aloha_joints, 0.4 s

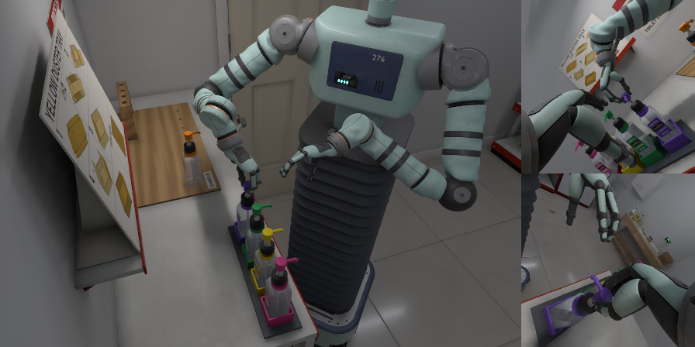R joints 28 46 -22 115 101 -94 4, 407 -168 210, 3 0 -100, 33 94 1, 13, tips 13 25 104, 19 52 106, 3 49 105. L joints 33 23 -69 133 7 -89 82, 323 -66 227, 47 -29 -83, -67 49 -55, 81, tips 13 10 103, 18 -89 104, 4 -90 105. Torso joints 401. Base. Camera 1042 192 879, -68 -34 -65, -46 89 1
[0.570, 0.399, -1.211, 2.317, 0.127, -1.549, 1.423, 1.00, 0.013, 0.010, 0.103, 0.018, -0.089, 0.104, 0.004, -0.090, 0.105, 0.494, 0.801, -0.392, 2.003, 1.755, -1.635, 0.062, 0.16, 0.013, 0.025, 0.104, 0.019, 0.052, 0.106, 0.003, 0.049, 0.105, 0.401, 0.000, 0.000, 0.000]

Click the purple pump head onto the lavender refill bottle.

[0.570, 0.399, -1.211, 2.317, 0.127, -1.549, 1.423, 1.00, 0.013, 0.010, 0.103, 0.017, -0.088, 0.105, 0.004, -0.089, 0.105, 0.494, 0.803, -0.391, 2.002, 1.758, -1.636, 0.060, 0.22, 0.013, 0.022, 0.104, 0.019, 0.055, 0.106, 0.003, 0.052, 0.105, 0.401, 0.000, 0.000, 0.000]
